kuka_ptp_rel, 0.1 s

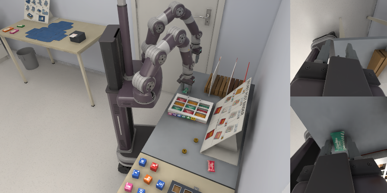R joints -46 36 19 104 0 21 -15, 320 84 12, 1 1 -100, 88 -47 0, 46. L joints 30 17 32 97 1 34 27, 381 371 82, 0 -1 -100, 84 -55 0, 46. Torso joints 620. Base. Camera 211 -1128 1016, -12 74 -66, 99 11 -5

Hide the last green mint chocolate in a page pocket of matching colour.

R: GRIP(25.1)
